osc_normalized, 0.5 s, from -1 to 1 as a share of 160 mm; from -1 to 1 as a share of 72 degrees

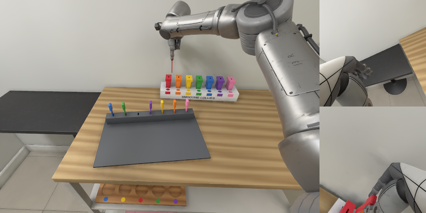R 877 -339 1043, 0 0 -100, 93 -38 0, 8, tips 15 31 134, 17 63 135, 7 48 68, -11 46 60. L 561 353 1127, 0 0 -100, -100 0 0, 104, tips 9 10 133, 25 -112 135, 7 -113 135, -11 -113 131. Base. Head -18 39. Camera 137 -26 1349, 73 -24 -63, -31 -95 0

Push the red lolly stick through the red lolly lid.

[0.049, 0.071, -0.121, 0.042, 0.007, -0.025, 1.00, 0.000, 0.000, 0.000, 0.000, 0.000, 0.000, 0.000, 0.000, 0.000, 0.000, 0.000, 0.000, 0.000, 0.000, 0.000, 0.000, 0.000, 0.000, -1.00, 0.000, 0.000, 0.000, 0.000, 0.000, 0.000, 0.000, 0.000, 0.000, 0.000, 0.000, 0.000, 0.000, 0.000, 0.000, 0.000, 0.000]
